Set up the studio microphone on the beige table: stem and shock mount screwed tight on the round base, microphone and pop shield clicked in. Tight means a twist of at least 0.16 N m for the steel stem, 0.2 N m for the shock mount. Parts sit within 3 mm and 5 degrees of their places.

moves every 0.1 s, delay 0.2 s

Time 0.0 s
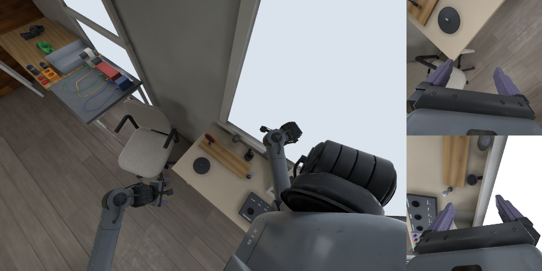C563 R590693331494599512529491595094e576650246 L455703271525595519491522403094e431630186

hold
B501504502
B503514508
B507528516
B510540523
B511549528
B512555531
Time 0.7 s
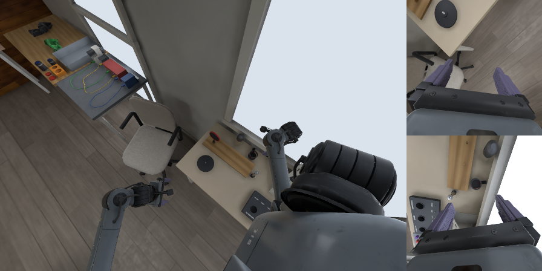C564 R585694327494599511529491595094e574652243 L451705268525595519491522403094e428631184

B513558533
B513556532
B511550529
B509542524
B507531518
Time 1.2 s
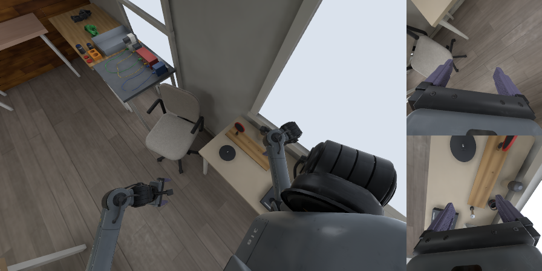C564 R586694326494599511530491595094e576651243 L451704267525595519491522403094e430631185

B504517510
hold
hold
hold
hold
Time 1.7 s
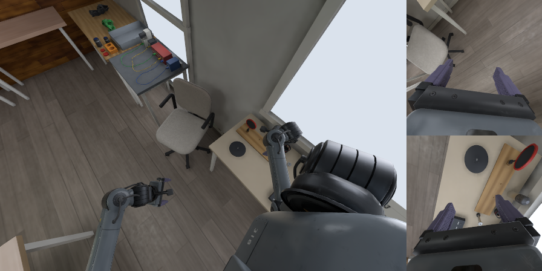C563 R590694331494599512531491595094e575651247 L454704274525595519489522403094e429631189

hold
hold
R507505498499501500497
R516510495499502500488
R527516493499502499500
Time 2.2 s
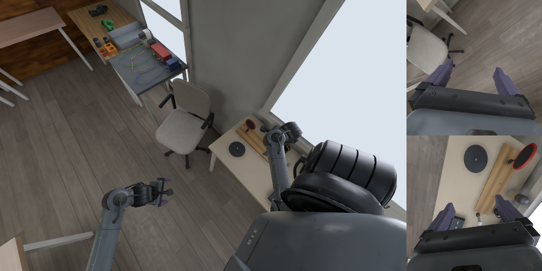C563 R590694331494599511531491595094e575651247 L454704274525595519490522403094e429631189

R535522491498503499479
R541525489497504499500
R543526488497504498481
R545528488497505498500
R545528488496505498491
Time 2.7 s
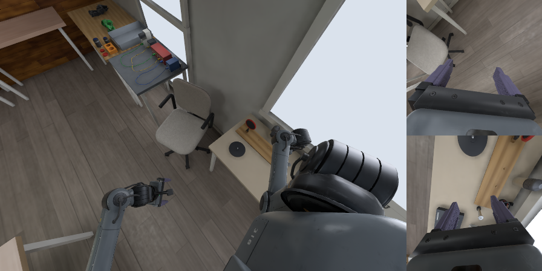C563 R608705326495600508537494593066e567653253 L454704274525595519490522403094e429631189

R545527488496504498500
R545527487497504497492
R541528488497504497500
R536529490497504498500
R525527494
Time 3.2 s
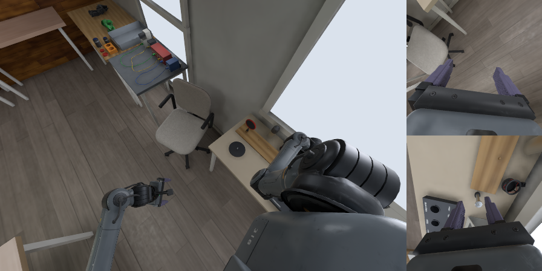C563 R632721319498600502544499590047e562654274 L454704274525595519490522403094e429631189

R512522498
R503512500
R501503500
hold
hold
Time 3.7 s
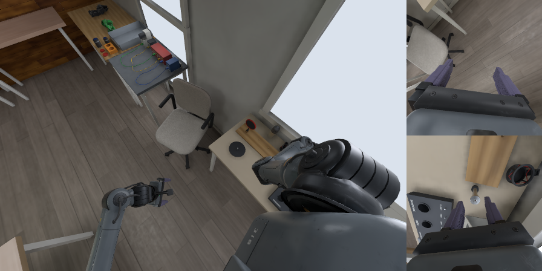C563 R640733316499600500547501588047e565652287 L454704274525595519490522403094e429631189

hold
hold
R501500501
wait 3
R501506500
R501513500500501499494
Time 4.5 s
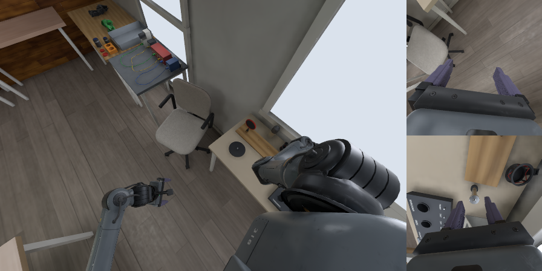C563 R641732317500600500547500588047e565652287 L454704274525595519489522403094e429631189

R499516500
R499516499500500500490
R501515499
R501512500
R499507500
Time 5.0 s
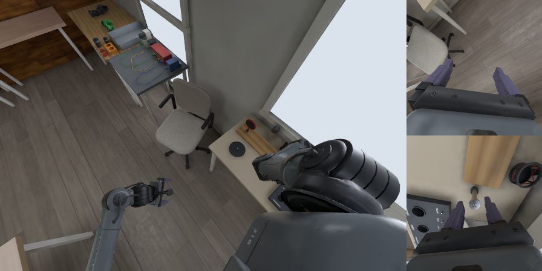C563 R641740316500600500547500588043e566651290 L454704274525595519489522403094e429631189

hold
hold
R500500500500500500476
hold
R500500500
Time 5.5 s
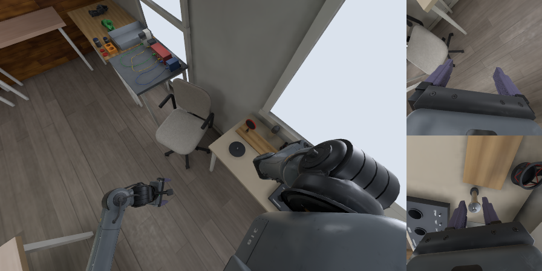C563 R641742316500600500547500588030e566650291 L454704274525595519490522403094e429631189

hold
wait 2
R500489500
R499478501
R492473505
R481473509500501500500
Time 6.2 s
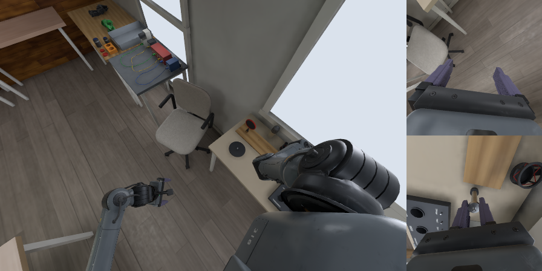C563 R641739316500600500547500588025e566651291 L454704274525595519489522403094e429631189

R467483515500502500500
R458494520500502500500
R454499522500502501500
R454499522500503501500
R455498521500503500500
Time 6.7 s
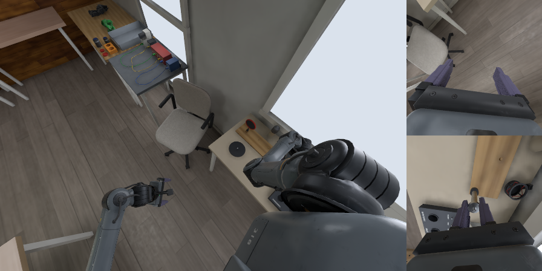C563 R625730324501600500549499587025e556652285 L454704274525595518490522403094e429631189

R455498522500502500500
R454499522500502500500
R455499521500502500500
R455498521500502500500
R455498521500502500500
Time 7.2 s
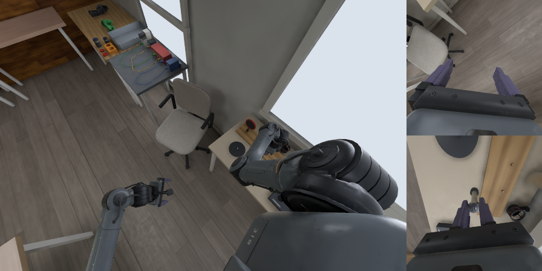C563 R599729336501600500553499584025e542649286 L454704274525595519489522403094e429631189

R455498522500502501500
R455499521500502501500
R457500521500502500500
R461502518500502500500
R474508512
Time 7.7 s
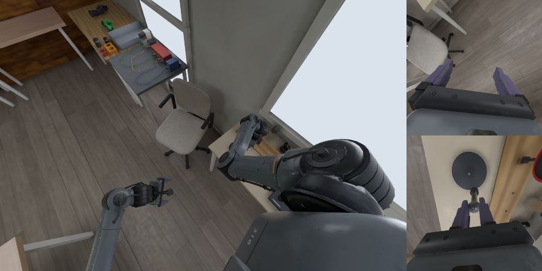C563 R575728348500600500557500582025e529644290 L454704274525595519489522403094e429631189

R488514505500501500500
R497511501
R499503501
hold
hold
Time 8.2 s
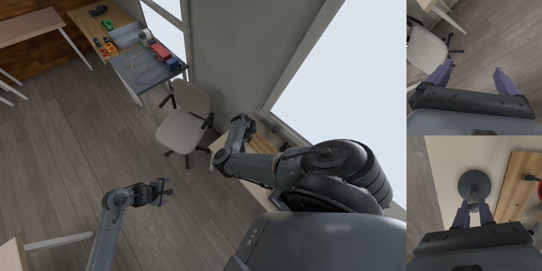C563 R565733353500600500559500581025e524640293 L454704274525595519489522403094e429631189

R500502500
R500505501
R500506501
R501505500
R501504500
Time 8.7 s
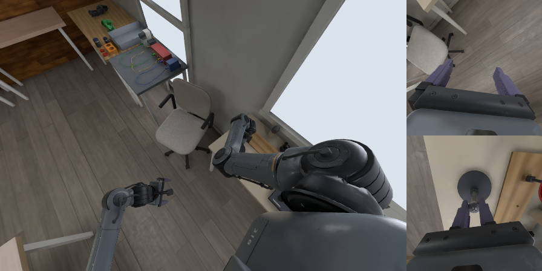C563 R565734353500600500559500581025e524640293 L454704274525595519490522403094e429631189

R500503500
R500502500
hold
hold
R500501500500523500500
R500501500500546500500
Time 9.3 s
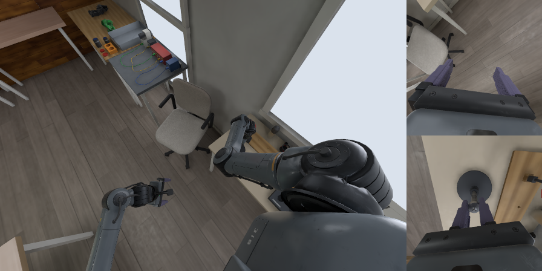C563 R565736353500600500559500581025e525641293 L454704274525595519489522403094e429631189

R500501500500554500500
R500501500500554500500
R500501500500554499500
R500501500500555499500
R500501500500555500500
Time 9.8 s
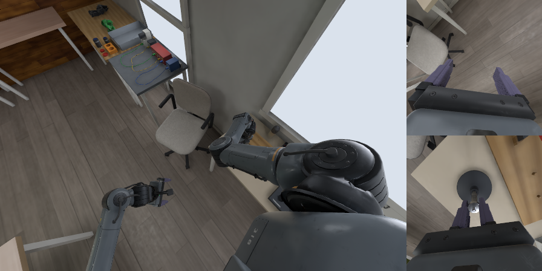C563 R565736353500600500598500518025e520633302 L454704274525595519489522403094e429631189

R500501500500554500500
R500501500500554500500
R500502500500551500512
R500502500500532500500
hold
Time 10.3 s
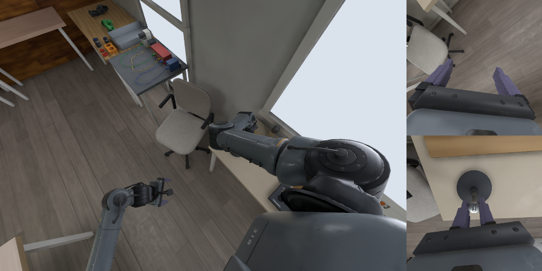C563 R565736353500600500565500424025e518623314 L454704274525595519490522403094e429631189

hold
hold
hold
R501500500500497500500
R501500500500478500500
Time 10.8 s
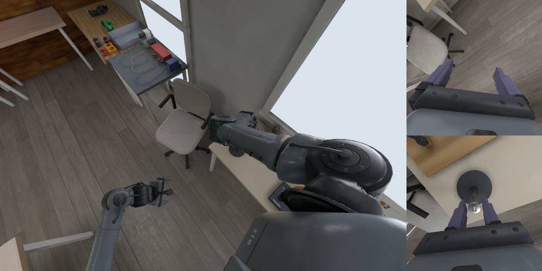C563 R565737353500600500542500409037e518620318 L454704274525595519490522403094e429631189

R500500500500457500500
R499500499500448500500
R499500500500447500500
R500500500500448500500
R500500500500448500500
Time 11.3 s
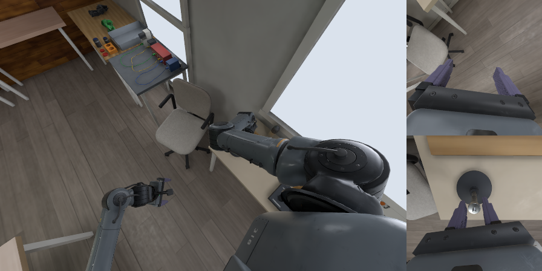C563 R565737353500600500583500444037e518626312 L454704274525595518489522403094e429631189

R500500500500447501500
R500501500500447501500
R500501500500447500500
R500500500500447500500
R500500500500448501500e515518477
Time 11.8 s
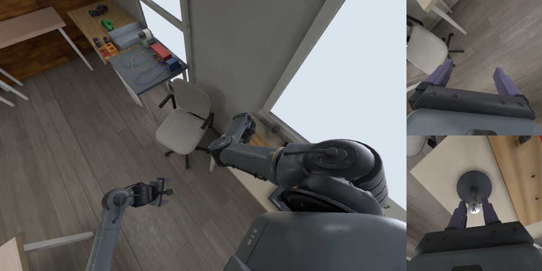C563 R565736353500600500591500542037e521635300 L454704274525595518489522403094e429631189

R500500500500448501500
R500500500500447501500
R500500501501447501500
R501500500501448500500
R500500499500448500500
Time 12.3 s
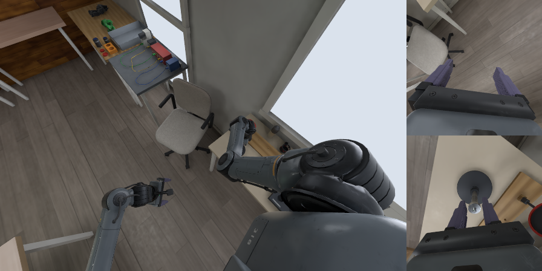C563 R565736353500600499512501599037e529644288 L454704274525595518489522403094e429631189

R500500500500448500500
R501500501500448501500
R500500500500447501500
R500500500500448501500
R500500500500448501500
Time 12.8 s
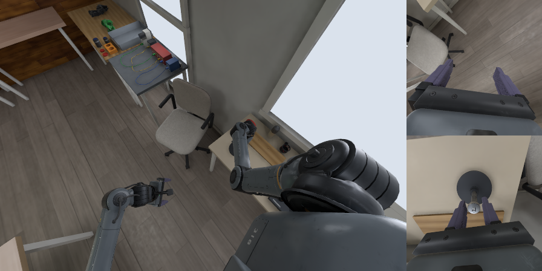C563 R565736353500600500422500562037e542651277 L454704274525595518489522403094e429631189

R501500501501448500500
R501500501501448500500
R500500501500448501500
R500500501500448501500
R500500500500448501500
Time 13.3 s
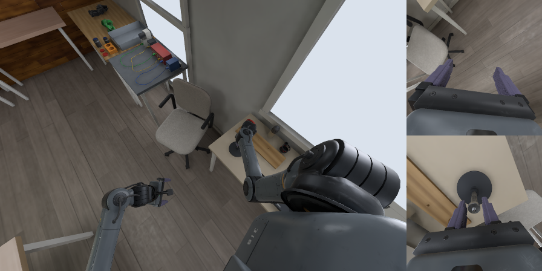C563 R565736353501600500406501465037e555654269 L454704274525595518489522403094e429631189

R500500500500448501500
R500499501501448501500
R500500500501448501500
R500500500500448500500
R500500500500448500500e514499505
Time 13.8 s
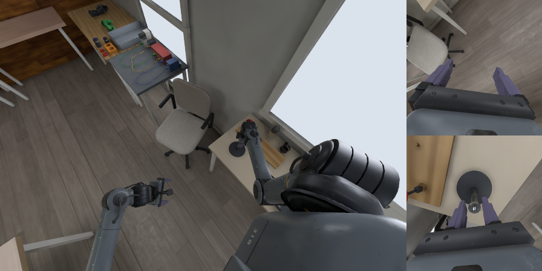C563 R565736353500600500480500402037e564654267 L454704274525595519489522403094e429631189

R500500500500447501500
R499500500500447501500
R501500501500448500500
R500500500500448500500e521495513
R500500500500448501500
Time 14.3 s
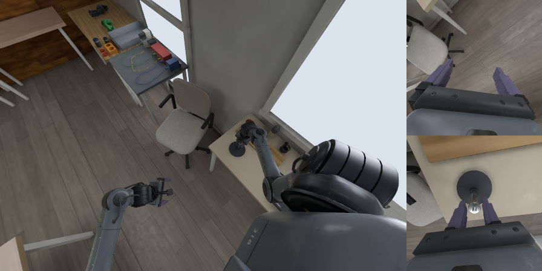C563 R565736353500600500574500433037e574654270 L454704274525595519489522403094e429631189

R500500500500448501500e523493517
R501499501500452500500
R500500500499470500500
hold
hold
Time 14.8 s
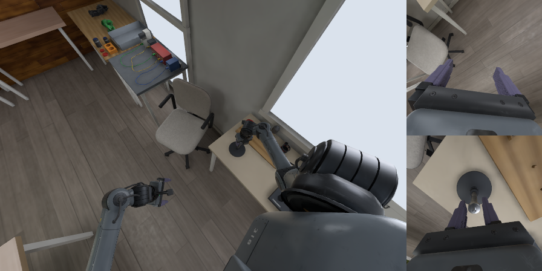C563 R565736353500600501597500525037e587650278 L454704274525595519490522403094e429631189

R499500500500501500477
hold
hold
hold
R500500500
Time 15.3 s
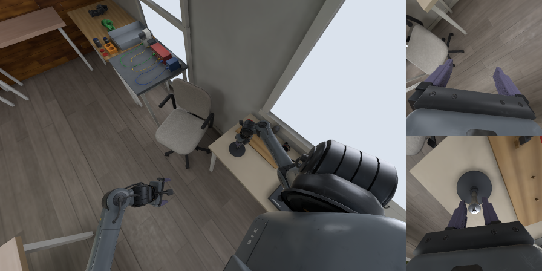C563 R565736353500600500594500533034e588649279 L454704274525595519490522403094e429631189

hold
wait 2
R500500500501523500500e487505489
R500500500501546500500
R500500500500554501500
R500500500500554501500
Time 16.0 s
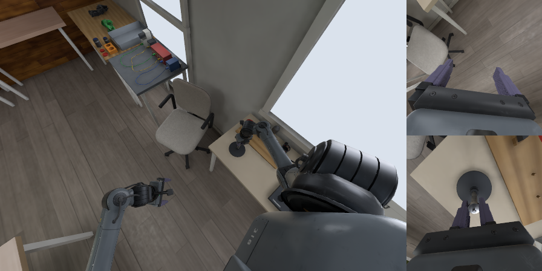C563 R565736353500600500598500519025e586650277 L454704274525595519489522403094e429631189

R499500500500554500500e475506485
R499500500500554500500
R499500500500554501500
R499500500501554501500
R499500500501554500500
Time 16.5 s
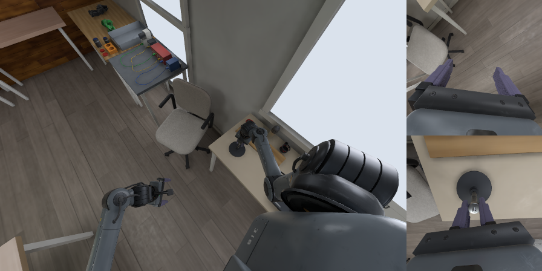C563 R565736353501600500566500425025e573654269 L454704274525595518489522403094e429631189

R499500501500554500500
R499500501500554500500
R499500501501554500500
R499500501501554500500e479500502
R499500501501554500500
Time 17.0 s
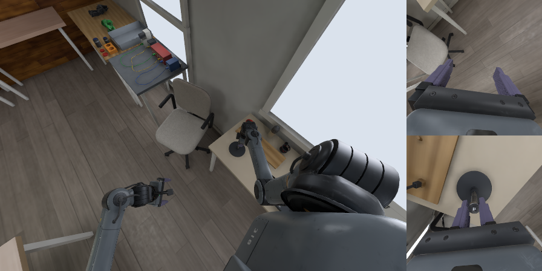C563 R565737353500600500469500405025e563654267 L454704274525595519489522403094e429631189

R499500501500554500500
R499500501500554500500
R499500501501554500500
R499500501501554501500
R499500501500554501500
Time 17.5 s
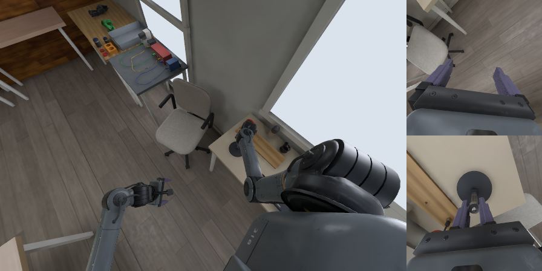C563 R565737353501600500402500479025e553654269 L454704274525595519490522403094e429631189

R499500501500554501500
R500500501501554500500e471490521
R500500501501555500500
R500500501501554501500
R500500501501554501500
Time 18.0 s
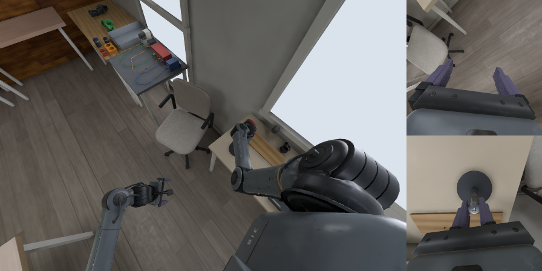C563 R565737353501600500432501574025e540650278 L454704274525595519489522403094e429631189

R500500501501554500500
R500500501501554500500
R500500501500554500500
R500500500500550500512
R500500500500530500500
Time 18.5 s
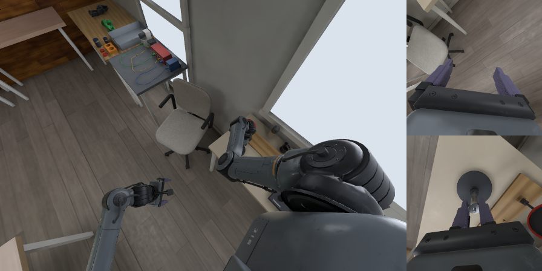C563 R565737353500600500530500595025e527643291 L454704274525595519489522403094e429631189

R500500500500510500500
hold
hold
hold
R500500501500496500500
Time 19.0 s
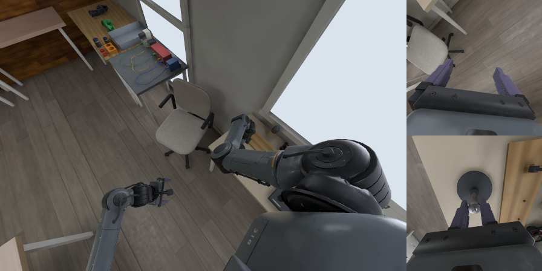C563 R565737353500600500571500570036e523638296 L454704274525595519490522403094e429631189

R500500500500478500500
R501500500500458500500
R501500499500449500500
R500500500500448500500
R499501500500448500500
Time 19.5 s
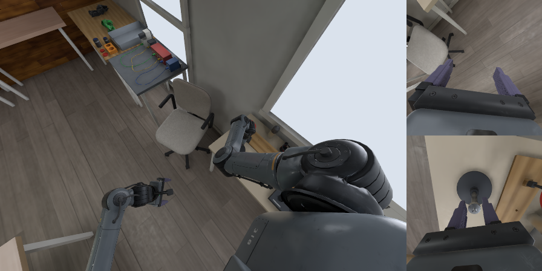C563 R565737353500600500544500590037e526641293 L454704274525595519489522403094e429631189

R500501500500449501500
R500500500500449501500
R501499501501448500500
R500500500500448500500
R500501499500449501500
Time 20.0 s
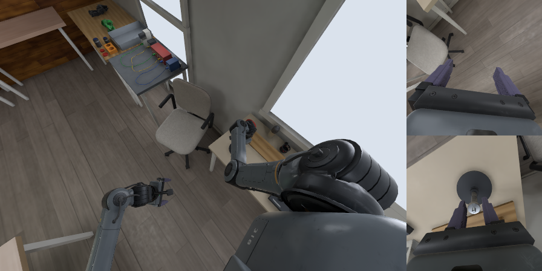C563 R565737353500600500448500585037e537649281 L454704274525595518489522403094e429631189

R500500500500449501500
R500500500500448500500
R500500501501449500500
R501500501501449501500
R500499501500449501500
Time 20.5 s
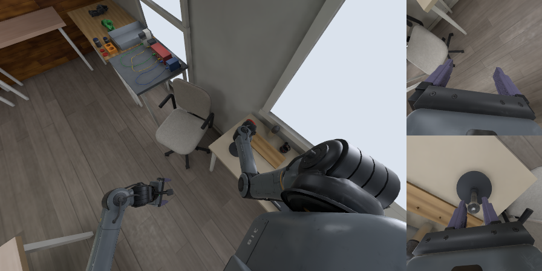C563 R565737353501600500400501501037e550653271 L454704274525595518489522403094e429631189

R500500500500449500500
R500500500500449500500
R501500500500449501500
R501499501500449501500
R500500500500449501500
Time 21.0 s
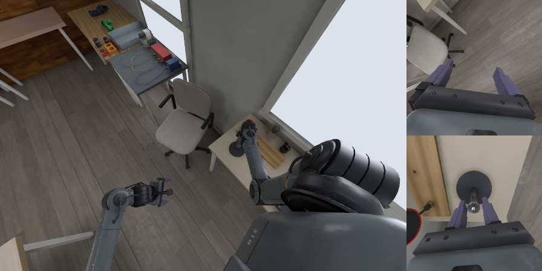C563 R565737353501600500445500416037e561654267 L454704274525595518489522403094e429631189

R500500500500448501500
R499500501500448500500
R500500501500449500500e515498505
R500500500500449501500
R499500499500449501500
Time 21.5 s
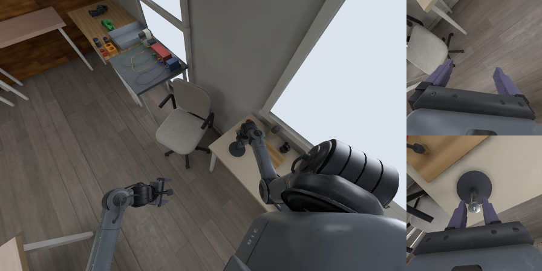C563 R565737353501600500542500409037e570654268 L454704274525595519490522403094e429631189

R501500500500449500500
R501500501500449500500
R500500501500452501500e521494515
R500500500499471501500
R499500499499491500500
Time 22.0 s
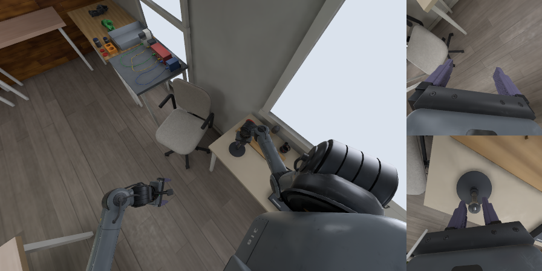C563 R565737353501600501599499486037e582652274 L454704274525595519489522403094e429631189

hold
R500500501500501500477
hold
hold
hold
